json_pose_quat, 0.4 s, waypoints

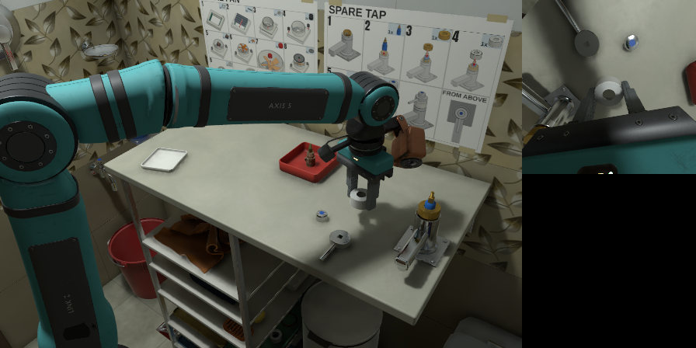R 472 -440 64, 0 0 -100, 61 79 0, 44. Camera -261 -525 629, 76 32 -56, 34 -94 -7
{"arm": {"position": [0.472, -0.440, 0.064], "rotation": [0.000, 0.321, 0.947, -0.002], "gripper": 0.044}}

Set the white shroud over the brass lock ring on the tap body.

{"arm": {"position": [0.456, -0.486, 0.145], "rotation": [0.001, 0.287, 0.958, -0.001], "gripper": 0.041}}
